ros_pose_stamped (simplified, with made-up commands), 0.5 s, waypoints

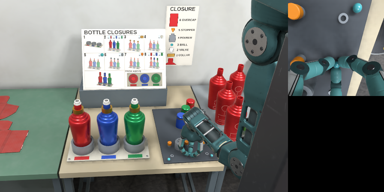R 363 21 24, 0 0 -100, -89 47 0, 8, tips 0 -12 152, 11 6 152, -10 6 152. Base. Camera -422 391 839, 82 -18 -54, -19 -98 2
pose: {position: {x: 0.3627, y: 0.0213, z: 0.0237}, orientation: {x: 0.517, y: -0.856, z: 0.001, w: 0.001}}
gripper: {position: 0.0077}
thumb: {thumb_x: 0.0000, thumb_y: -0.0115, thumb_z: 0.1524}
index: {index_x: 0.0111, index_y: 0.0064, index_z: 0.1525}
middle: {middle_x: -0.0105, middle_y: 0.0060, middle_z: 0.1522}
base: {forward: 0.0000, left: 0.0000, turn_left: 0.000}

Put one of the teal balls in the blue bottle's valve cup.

pose: {position: {x: 0.3775, y: 0.1011, z: 0.1525}, orientation: {x: 0.550, y: -0.835, z: 0.001, w: 0.004}}
gripper: {position: 0.0000}
thumb: {thumb_x: 0.0000, thumb_y: -0.0055, thumb_z: 0.1494}
index: {index_x: 0.0031, index_y: 0.0014, index_z: 0.1475}
middle: {middle_x: -0.0035, middle_y: 0.0021, middle_z: 0.1482}
base: {forward: -0.0001, left: 0.0000, turn_left: 0.000}
